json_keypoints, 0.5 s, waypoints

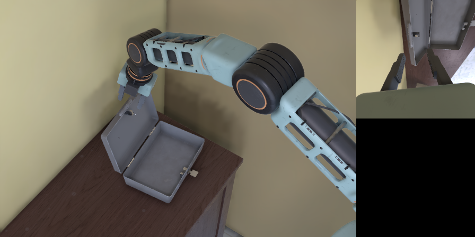R 775 157 1060, 19 12 -97, -81 -54 -23, 45. Camera -101 700 2272, 49 -39 -78, -60 -80 3
{"arm": {"points": [751.5, 143.3, 1177.2, 801.0, 174.9, 1067.6, 748.2, 139.9, 1052.9]}}

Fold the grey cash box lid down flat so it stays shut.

{"arm": {"points": [763.9, 157.8, 1148.2, 819.6, 185.7, 1040.6, 763.5, 157.6, 1023.8]}}
